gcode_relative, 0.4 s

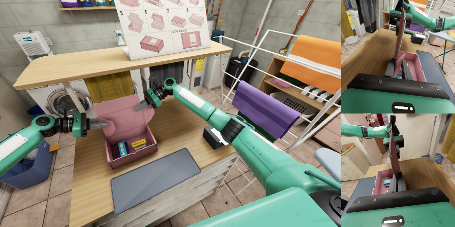R 677 5 203, -18 92 -35, 98 19 -2, 3. L 639 158 178, 15 -93 -34, -99 -17 2, 20. Base. Camera 137 -22 636, 71 -20 -67, -27 -96 0

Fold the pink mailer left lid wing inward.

T1 G91 G1 X0.0 Y0.0 Z0.0 A0.0 B0.0 C0.0 S0.0
T2 G91 G1 X7.4 Y1.7 Z-0.7 A0.1 B0.0 C0.0 S0.0
